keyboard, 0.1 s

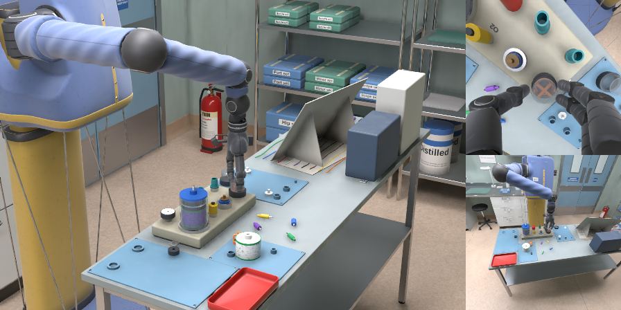R 12 994 2195, 0 100 0, -15 0 99, 50, tips 0 -37 177, 15 35 178, -15 35 178. Base. Camera 1052, 0 38 92, 100 0 0

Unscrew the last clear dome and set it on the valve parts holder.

> r1 e11
